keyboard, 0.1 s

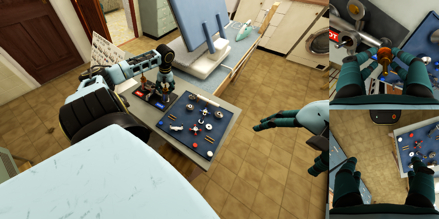R 301 302 120, 0 100 0, -59 0 81, 112, tips 19 -66 131, 19 66 131, -19 66 131, -19 -66 131. L 2 531 534, 1 100 0, 99 -1 -10, 28, tips 19 22 131, 19 -22 131, -19 -22 131, -19 22 131. Base. Head 54 53. Camera 634, 0 81 59, 100 0 0

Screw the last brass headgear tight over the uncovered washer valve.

L> x19 thumb 0 -3 0 index 0 3 0 ring 0 -3 0
